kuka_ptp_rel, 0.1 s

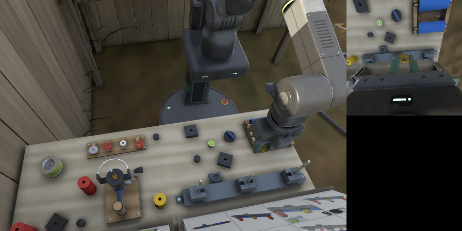R joints -3 39 71 0 69 1, 617 -31 165, -1 0 -100, -4 100 0, 26. Torso joints 469. Camera 868 -321 750, -55 9 -83, 14 99 1

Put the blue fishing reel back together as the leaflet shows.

PTP_REL {A1 2.27, A2 -0.09, A3 -1.05, A4 -0.01, A5 1.12, A6 -2.27}
GRIP(15.0)
